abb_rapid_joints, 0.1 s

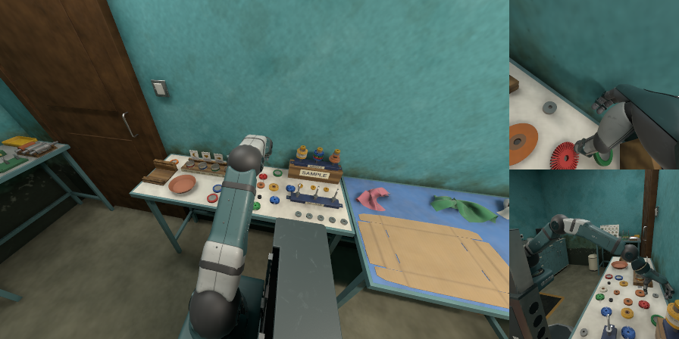R joints 92 49 70 22 5, 53 -732 875, 5 -4 -100, -10 -99 4, 67, tips 15 6 124, 21 88 125, 4 88 125. Torso joints 534. Base. Head -79 39. Camera -44 89 1497, 14 -76 -63, -98 -19 0
MoveAbsJ [92.0,48.6,69.8,22.3,4.5], vmax, fine, tool0;
g_MoveTo 67.2;
Set_thumb [15.0,5.7,124.5];
Set_index [20.6,87.8,125.0];
Set_middle [3.9,88.0,125.0];
Set_torso [533.9];
Set_base [0.0,0.0,0.0];
Set_head [-79.3,39.3];

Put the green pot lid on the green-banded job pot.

MoveAbsJ [95.7,50.2,68.5,23.0,1.8], vmax, fine, tool0;
Set_thumb [15.0,6.0,124.3];
Set_index [20.5,88.0,125.0];
Set_middle [3.9,88.1,125.0];
